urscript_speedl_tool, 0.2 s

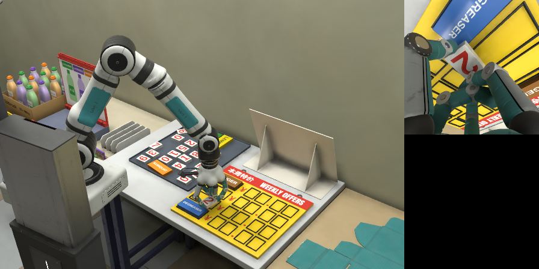R -5 1116 1387, 2 100 1, 77 -2 63, 41, tips 0 -44 146, -14 4 118, 12 17 147, -11 18 147, 20 7 91. Base. Camera 1173, -2 52 85, 100 4 0

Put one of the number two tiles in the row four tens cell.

speedl(in_tool([-0.189, -0.069, 0.011, 0.01, -0.03, -0.44]), a=5)
rq_move(212)
set_thumb([0.000, 0.000, 0.000])
set_index([0.000, 0.000, 0.000])
set_middle([0.000, 0.000, 0.000])
set_ring([0.000, 0.000, 0.000])
set_little([0.000, 0.000, 0.000])
set_base([0.000, 0.000, 0.00])
